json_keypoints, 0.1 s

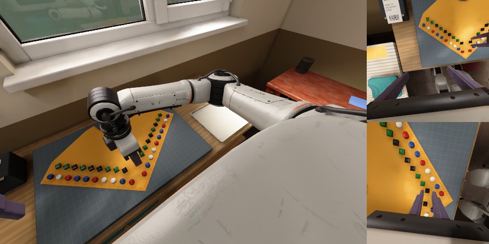R 415 -47 860, 0 0 -100, -100 0 0, 26. L 340 230 1040, 0 0 -100, 0 -100 0, 128. Base. Camera 132 -47 1323, 52 -39 -76, -60 -80 0
{"right": {"points": [415.3, -46.7, 979.9, 438.3, -46.9, 859.9, 391.9, -47.0, 859.9]}, "left": {"points": [339.7, 230.1, 1160.4, 339.8, 156.1, 1040.4, 339.7, 304.1, 1040.4]}, "base": [0.0, 0.0, 0.000]}

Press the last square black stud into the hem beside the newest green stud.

{"right": {"points": [402.7, -58.2, 1003.9, 437.6, -58.6, 883.8, 367.3, -58.8, 884.0]}, "left": {"points": [339.7, 229.9, 1160.3, 339.8, 155.9, 1040.3, 339.7, 303.9, 1040.3]}, "base": [-0.1, 0.0, 0.000]}
